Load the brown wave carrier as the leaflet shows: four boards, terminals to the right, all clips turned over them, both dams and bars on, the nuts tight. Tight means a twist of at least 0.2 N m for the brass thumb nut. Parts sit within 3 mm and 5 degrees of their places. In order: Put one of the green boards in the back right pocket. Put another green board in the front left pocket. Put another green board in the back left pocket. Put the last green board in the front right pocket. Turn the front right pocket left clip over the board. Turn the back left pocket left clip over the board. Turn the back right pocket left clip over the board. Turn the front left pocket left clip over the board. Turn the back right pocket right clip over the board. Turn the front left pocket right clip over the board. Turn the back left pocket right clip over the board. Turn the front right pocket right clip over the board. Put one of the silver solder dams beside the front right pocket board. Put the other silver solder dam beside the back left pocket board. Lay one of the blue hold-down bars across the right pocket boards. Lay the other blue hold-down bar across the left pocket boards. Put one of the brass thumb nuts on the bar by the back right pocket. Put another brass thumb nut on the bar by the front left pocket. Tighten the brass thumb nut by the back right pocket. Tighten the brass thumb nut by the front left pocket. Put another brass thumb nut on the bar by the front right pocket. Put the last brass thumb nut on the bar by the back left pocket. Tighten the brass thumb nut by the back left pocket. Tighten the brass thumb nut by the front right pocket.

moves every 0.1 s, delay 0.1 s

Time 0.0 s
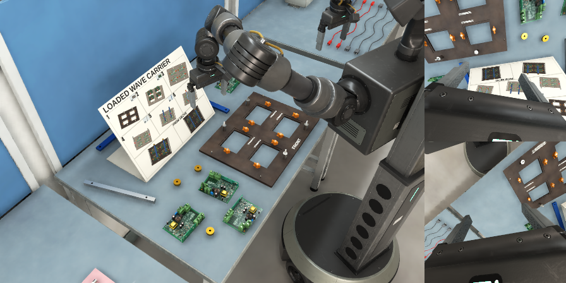C547 R602694545500600500416500446110e662613572 L492713492500600500416500445110e517633435

hold
R500499500 L500499500
R500495500e500495500 L500495500e500495500
R500490500e500490500 L500490500e500490500
R500485500e500485501 L501485500e500485500
R501482500e500482501 L501482500e500482500
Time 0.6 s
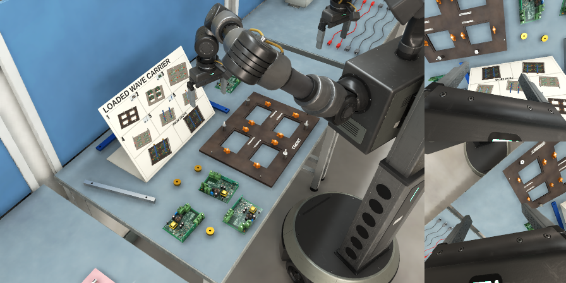C547 R602691545500600500416500446110e662610572 L492710492500600500416500445110e517630435

R501477500e501478500 L500477500e501478500
R501473500e502476498 L500473500e502476500
R500474500e502476498 L500473500e502476500
R500475500e501477498 L501475500e501476500
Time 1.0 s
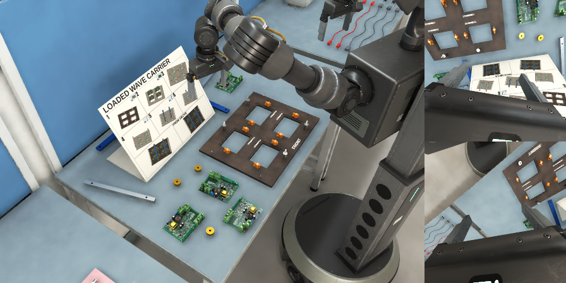C547 R602682545500600500416500446110e663601571 L492700492500600500416500445110e518620435

R500477500e500478499 L500477500e500477500
R500479500e499478501 L500479500e499479500
R500478500e500477500 L500477500e500477500
R501478500e500478500 L501478500e500478500
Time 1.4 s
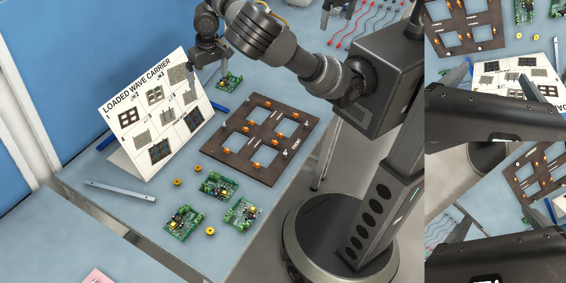C547 R602673545500600500416500446110e663591571 L492691492500600500416500445110e518611435

R501478500e500478500 L500478500e500478500
R501479500e500479501 L501479500e499479500
R500479500e500478500 L500479500e500478500
R500478500e500478500 L500478500e500478500
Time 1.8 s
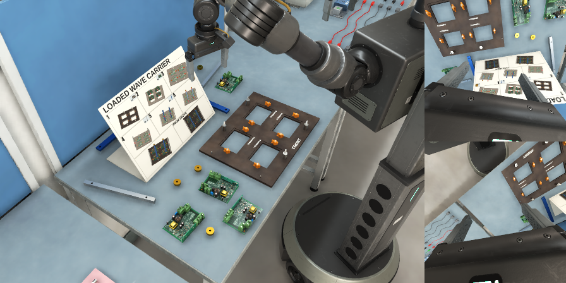C547 R602663545500600500416500446110e663583571 L492682492500600500416500445110e518602435

R500478500e500478500 L500478500e500478500
R500477500e500478500 L500477500e500478500
R500478500e500478500 L500478500e500478500
R500478500e500478500 L500477500e500478500
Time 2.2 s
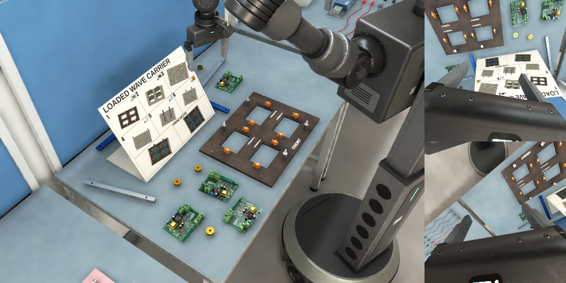C547 R602654545500600500416500446110e663574571 L492673492500600500416500445110e518593435

R501478500e500478500 L501478500e500478500
R501477500e500478500 L501478500e500478500
R500478500e500478500 L500478500e500478500
R500479500e499478500 L500478500e499478500
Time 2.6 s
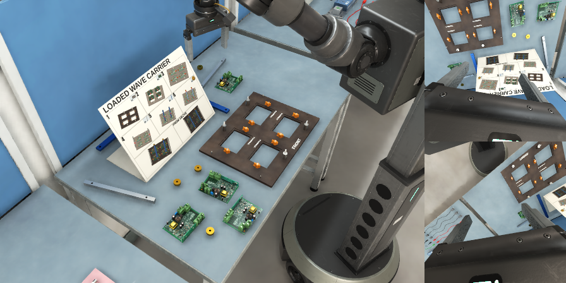C547 R602645545500600500416500446110e663565571 L492664492500600500416500445110e518584435

R500478500e500477500 L500478500e500477500
R500477500e500478500 L501478500e500477500
R500478500e500478500 L500478500e500478500
R501479500e500478501 L500478500e499479500
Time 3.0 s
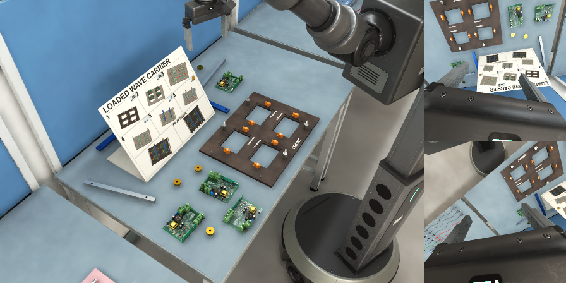C547 R602636545500600500416500446110e663556571 L492655492500600500416500445110e518575435

R501481500e499479502 L500480500e498479500
R500484500e498481503 L501484500e497481500
R500489500e498486502 L500489500e498487500
R500494501e499493501 L500494501
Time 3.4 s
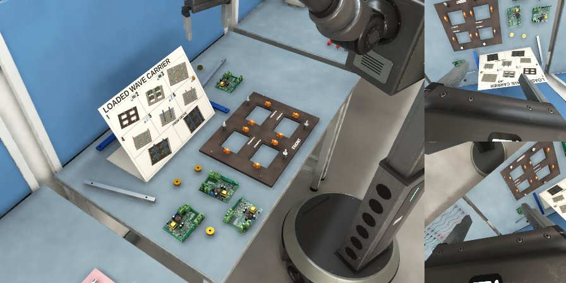C547 R602629545500600500416500446110e662548572 L492648492500600500416500445110e517568435

hold
hold
hold
R500501500500500500488
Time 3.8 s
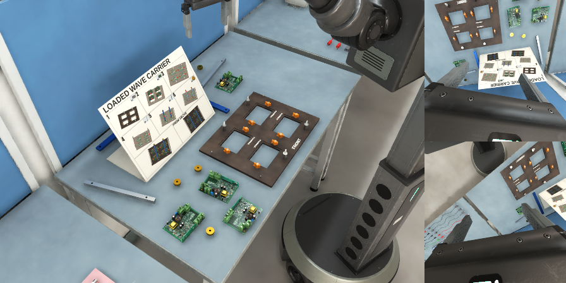C547 R602629545500600500416500446110e662548572 L492647492500600500416500445110e517568435

R499509503500502500500
R498520507500504500500
R496534512500507500500 L500500500
R493545517500509500500
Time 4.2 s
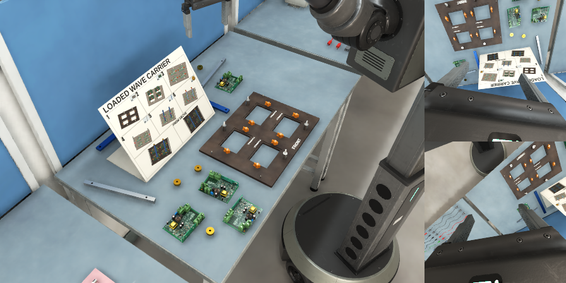C547 R601636548500600500413500450098e659551576 L492647492500600500416500445110e517568435

R492554520500511500500
R492557521500512500500
R493560521500512500500
R493560520500512501500e476536521
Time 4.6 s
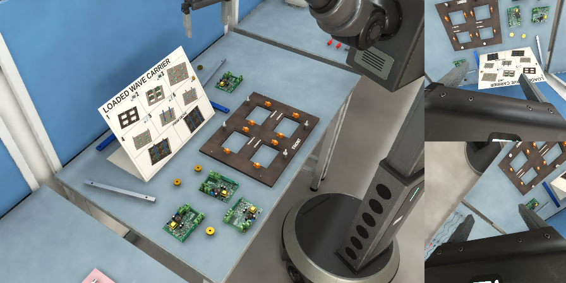C547 R598659556501600500406501465098e648564586 L492647492500600500416500445110e517568435

R492561520500512501500
R492560521500512501500
R492559521501512500500
R492560521501512500500
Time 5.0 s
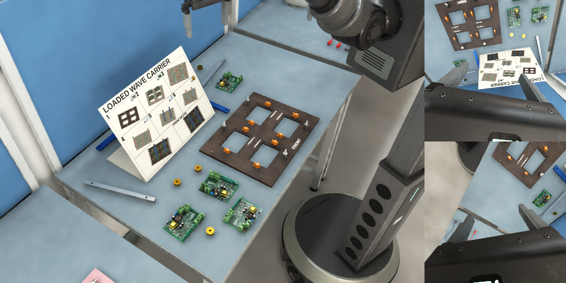C547 R595684564501600500402500481098e639581594 L492647492500600500416500445110e517568435

R491560521500512501500
R492560521500512501500
R492559521500512501500e487546509
R492560521501512501500e488548507
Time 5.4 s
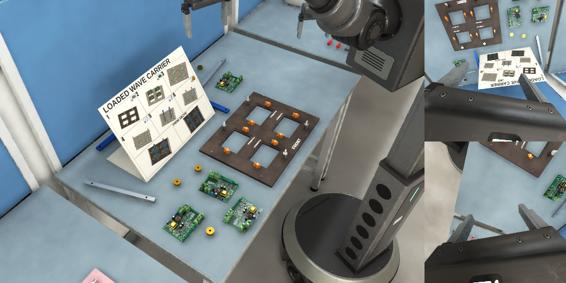C547 R591708572501600499400500498098e633601599 L492647492500600500416500445110e517568435

R492560521501512501500e490549505
R492560519500512501500e495556507
R492557519500511500500e499558508
R493553517500510500500e500555503
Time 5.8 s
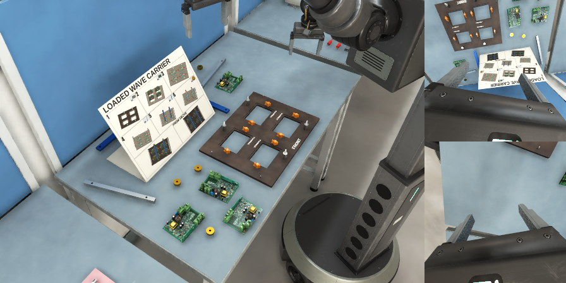C547 R588733580500600499401501514098e630623602 L492647492500600500416500445110e517568435

R496543514501507501500e501545501
R497531509501505501500e503533500
R498516505e504519501
R499505502
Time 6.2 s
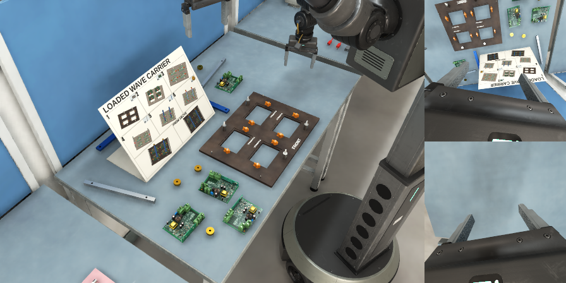C547 R587746584500600500402501522098e631637602 L492647492500600500416500445110e517568435

hold
hold
hold
R500500500 B500500502
B500500507
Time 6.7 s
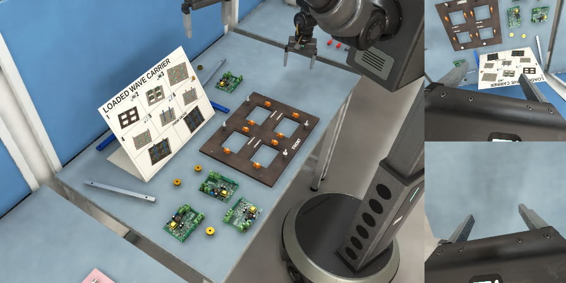C547 R587746584500600500402500522098e631638602 L492647492500600500416500445110e517568435

B500500516
B500500526
L500500498 B500500535
R499499498 B500500542
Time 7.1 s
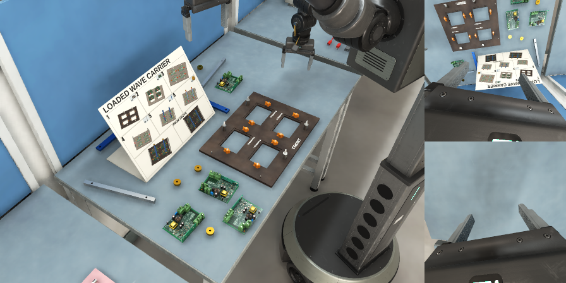C547 R582747581500600500401500517098e623638600 L492647484500600500419500441110e521568426

L500500498 B500500550
L500500499 B500500557
R500500500 B500500563
B500500570
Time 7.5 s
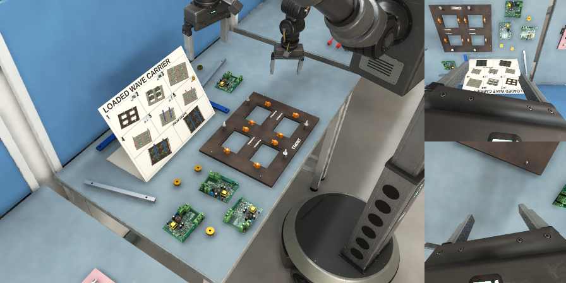C547 R568746570500600500400500502098e605638594 L493647460500600500429500430110e531568407

R500500499 L501500498 B500500575
B500500578
B500500583
B500500584
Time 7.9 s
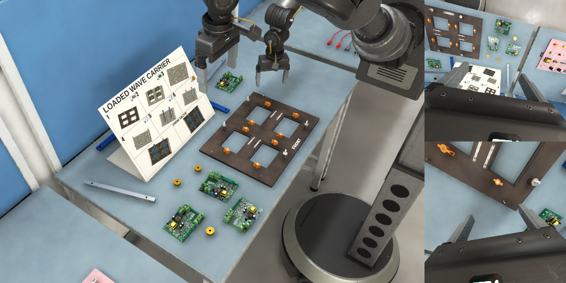C547 R550747549500600500402500480098e581638581 L502647426500600500446500416110e551568382

L501499500 B500500586
B500500587
B500500588
B500500586
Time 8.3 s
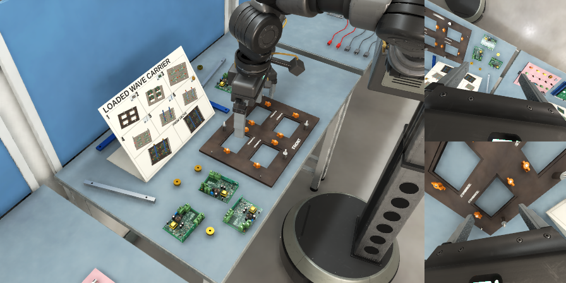C547 R537746523500600500410500457098e559638561 L520647392500600500468500405110e579568360

B500500585
B500500581
B500500577
B500500572
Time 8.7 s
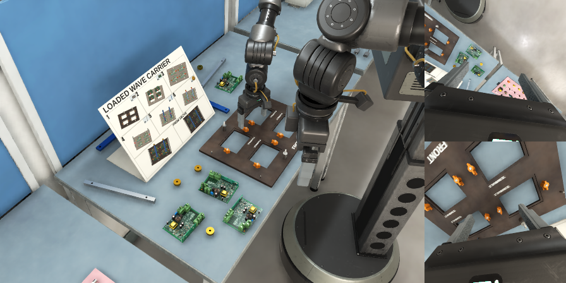C547 R531746495500600500423500437098e543638538 L545647363500600500491500400110e609568347

B500500567
B500500561
B500500555
L499500501 B500500547
